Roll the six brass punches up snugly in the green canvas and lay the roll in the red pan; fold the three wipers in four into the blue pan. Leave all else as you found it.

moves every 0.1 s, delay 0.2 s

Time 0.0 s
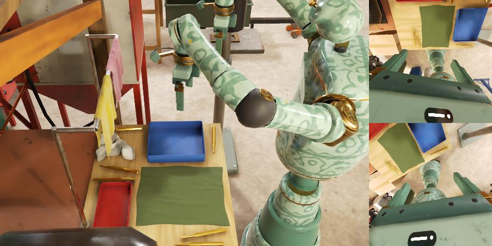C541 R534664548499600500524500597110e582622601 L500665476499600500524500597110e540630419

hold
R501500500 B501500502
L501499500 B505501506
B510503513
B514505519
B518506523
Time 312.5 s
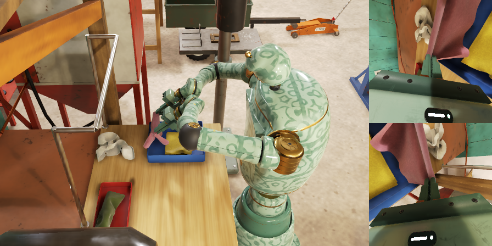C541 R469768579424565500435424500003e542751641 L469768549424565501565576500002e506710479

hold
hold
hold
hold
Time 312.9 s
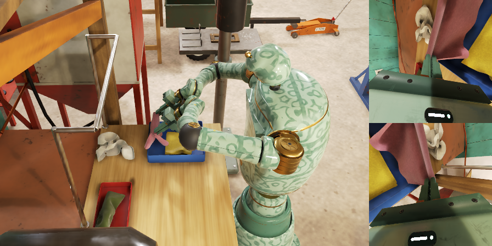C541 R469768579424565500435424501003e542751641 L468768549424565501565576500002e506710479

hold
hold
hold
hold
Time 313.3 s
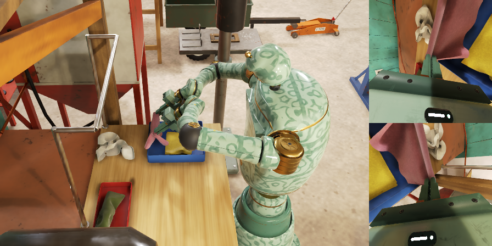C541 R469768579424565500435424501003e542751641 L468768549424565501565576500002e506710479

hold
R499504500501500501500 L498503499
R497508500 L497507499
R497509500 L497508499
R498507500 L498508500
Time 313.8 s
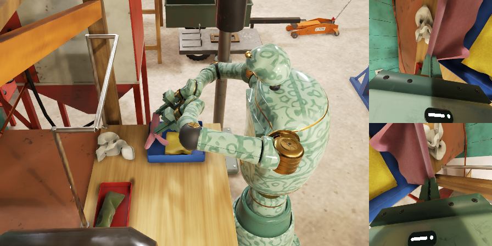C541 R468770579424564500436424500003e543752641 L468770549424565501565576500002e506711479

R499507500 L500507500
R501507500 L501505499
R503506500 L503505499
R505505500500500499500 L505505500
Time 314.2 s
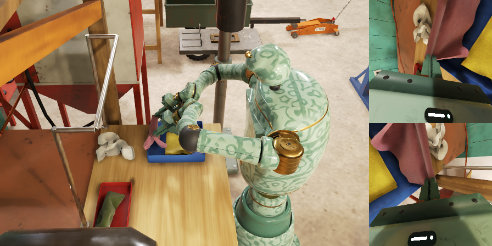C541 R467773579423564500436423500003e544753641 L467773549424565501565576500002e506713480

R509505500 L508505500
R511505501 L511504500499500499500
R512504501 L513503500
R513503500500500499500 L513503499
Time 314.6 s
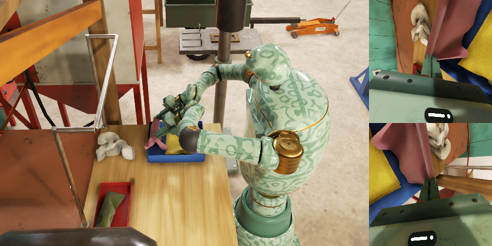C541 R470775579424565500435424500003e546754642 L470775549424565501565576500002e506714480

R513503500500500498500 L512503499500499498500
R512503500500500497500 L512502500500500497500
R511502500500500497500 L512502500500500497500
R512501500500500497500 L512502499500499497500
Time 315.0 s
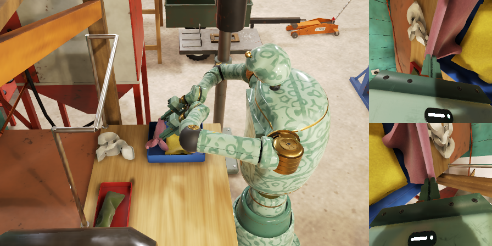C541 R475777579425567500433425500003e548754643 L475777549426567500567574500002e506714481

R513502500500500497500 L513502500500500497500
R513502500501500497500 L513502500500500497500
R513502501501500496500 L513501500500500497500
R514501501500500496500 L514501500500500497500
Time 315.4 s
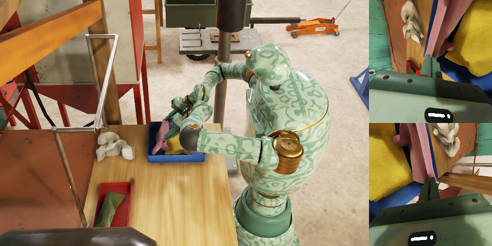C541 R481778579429570500430429500003e549754644 L480778549429570501570571500002e506714482

R514501500500500497500 L514501500500500497500
R513500500500500497500 L514501500500500497500
R508500500 L508500499
L502499499500499499500
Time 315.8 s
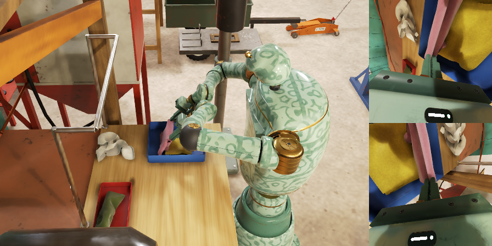C541 R487779579432574500426432500003e550753645 L486778549432573501573568500002e507713482

hold
hold
hold
hold
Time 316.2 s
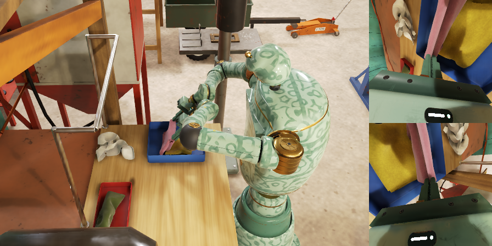C541 R488779579433574500426433500003e550753645 L488778549433574500574567500002e507713482

hold
R506503500501500497500 L506504500500500497500
R512507500501500494500 L512507500500500494500
R513508500500500493500 L514508500500500493500
R513509500500501493500 L513509500500500493500
R512509501500501493500 L511509500500500493500
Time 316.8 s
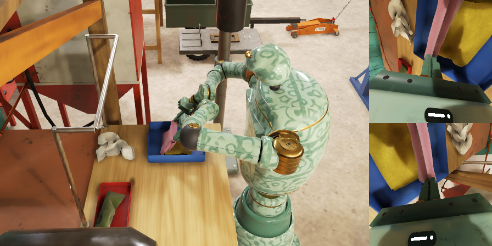C541 R491781578437578500422437500003e550753645 L491780549437578500578563500002e507714482

R510509500500500493500 L510508499500500493500
R510509500500500494500 L510509499500500494500
R510509500500500495500 L510509500500500495500
R509510501500500495500 L509509500500500496500
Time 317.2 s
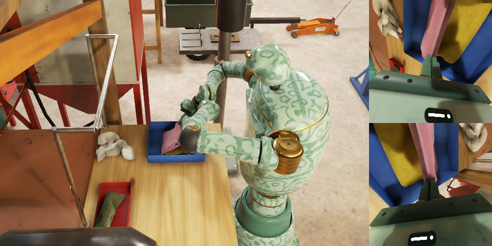C541 R496785578446584500416446501003e551753645 L495784549446584500584554500002e506717482

R508510501501500495500 L508509500500500496500
R508509500501500495500 L508509500500500495500
R508509500500500496500 L508509499500500495500
R507508500 L507508499
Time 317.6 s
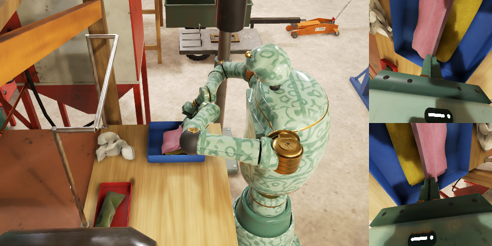C541 R499790579452588500412452500003e551753645 L499789549452587500587548500002e506720482

R507507500500500499500 L507507500
R507507500 L507506500
R506507500 L506506500
R506506500 L505506500
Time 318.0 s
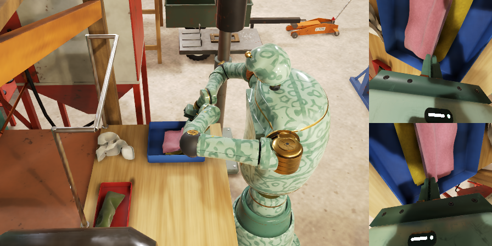C541 R502793578455589500411455501003e553754646 L502793549455589500589545500002e507722482

R505505500 L505505499
R503503500 L504503499
R501501500
hold
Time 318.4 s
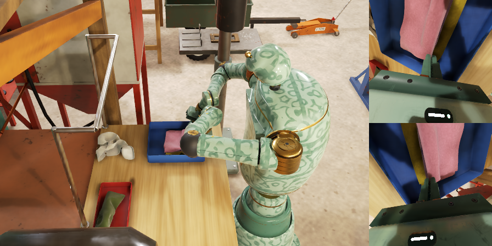C541 R505796578455589500411455501003e555755646 L504795549454589500589546500002e507723483

hold
R501500500500500499510 L501500500500500499510
R502500500500500499515 L501500500500500499516
R502499500500500499500 L502499500500500499500
R503499500500500499500 L503499500500500498500
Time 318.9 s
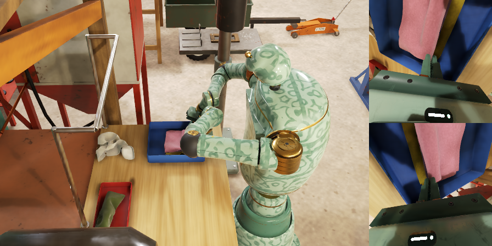C541 R505796578455590500410455501018e555755646 L505795549455589500589545500018e507723483

R504498500500500497500 L505498500500500496500
R507496500500500494500 L507496500500500494500
R508494500500500493500 L508494500500500494500
R508493500500500493500 L508492500500500494500
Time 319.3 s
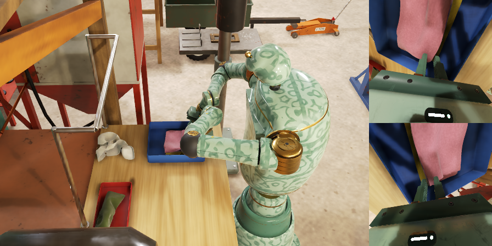C541 R506796579459591500409459501018e554754646 L506795549459591500591541500018e507723482

R508491500500500493500 L508491500500500493500
R506490500501500493503 L507491500500500493503
R505489500500500493500 L505490500500500493500
R504487499500500493506 L503488500500500494504
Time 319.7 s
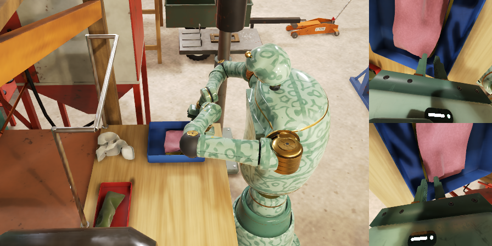C541 R510792579469595500405469501018e550751646 L510791548469595500595531499018e506721481

R500484500 L500485499
R495482500500500499503 L496482497500500499503
R491479500500500501500 L491479496
R486475500500500501503 L487476495500500501504
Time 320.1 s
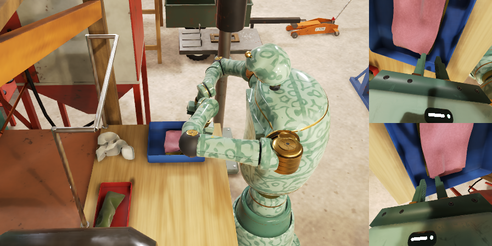C541 R510786579476597500403476500027e546746646 L510786548475597500597525499026e506717479

R482472501 L483474493
R482473501500500501500 L482474493
R489483500 L488483495
hold
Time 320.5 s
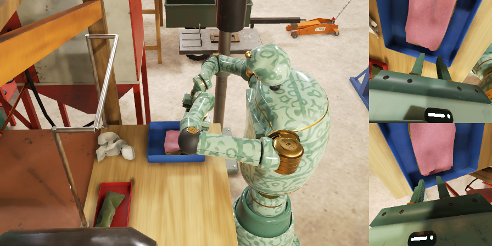C541 R503773579474597500403474500030e540739645 L503773545475597500597525499030e505710474

R500499500
hold
L498500498500500501500
L488500490501505504500
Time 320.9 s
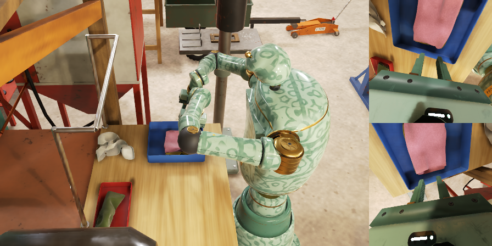C541 R502772579474597500403474500030e539738645 L502772545475597500597525499030e505709474

L477500482502510506503
L473500479502512507500
L472500479502513508500e500518467
L473501482502513508500e501520467
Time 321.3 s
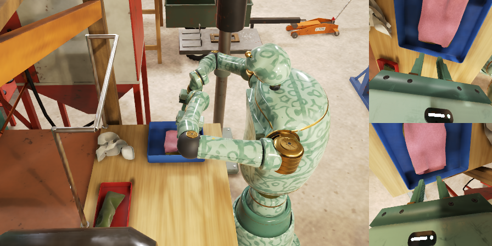C541 R502772579474597500403474500030e540738645 L493772539468594506594533488033e504712464

L474501484502513508500e503518470
L474501486502512508500e504517474
L475501489502512508503
L476502493502512508500
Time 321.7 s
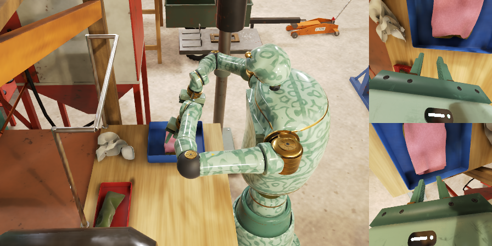C541 R502772579474597500403474500030e539738645 L482772532460590515586543473033e505721450

L476502496502513508500
L477503499503512506500
L478504501504512505500
L478505503505512505500
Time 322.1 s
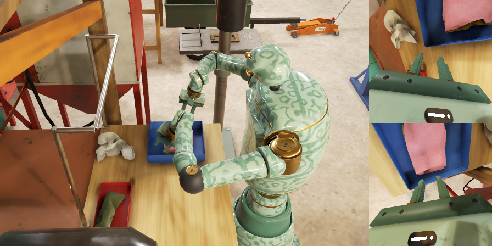C541 R502772579474597500403474500030e539739645 L471773530454585526574553459036e507727443

L479507503505512505500
L480509503505512505500
L480510503505512505500
L480511503505512505500
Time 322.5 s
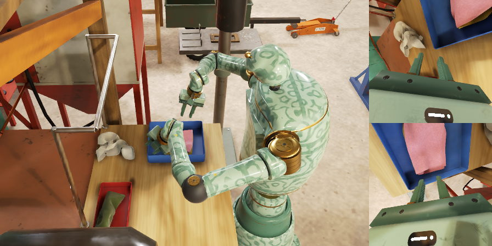C541 R502772579474597500403474500030e539739645 L461776531454580539562560450036e509734440

L481513503505512504500
L483514504505511504500
L483514505505512505500
L483515505505512505500
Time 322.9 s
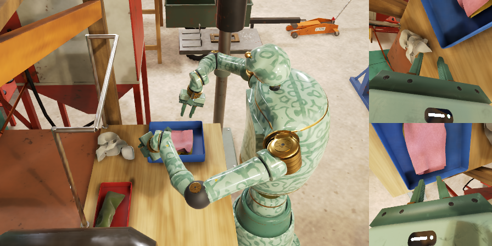C541 R502772579474597500403474500030e539739645 L452783532458573554546568444036e511739440

L484514505505511504500
L491508503503506503500
hold
L501499501
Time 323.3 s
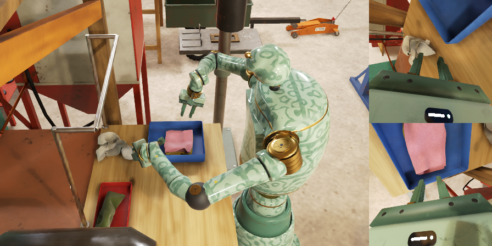C541 R502772579474597500403474500030e539739645 L445789534463567564533574441036e512744443

hold
hold
hold
L500501501503495494500
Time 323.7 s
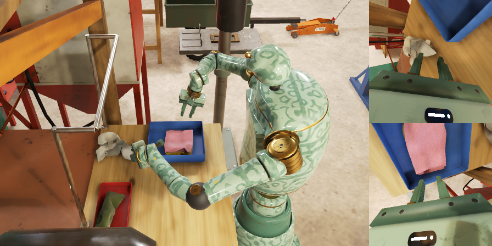C541 R502772579474597500403474500030e539739645 L445789534463567564533574442036e512744443

L499502501505490489500
L498503502506489488500
L497503502506489488500
L498503502506489487500
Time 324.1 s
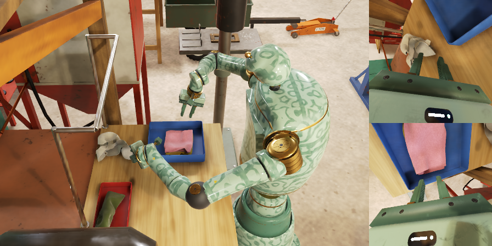C541 R502772579474597500403474500030e539739645 L445790535464568564549572451036e511745445

L499503502506489488500
L499504503506488488500
L498504502506488488500
L498504503506489488500
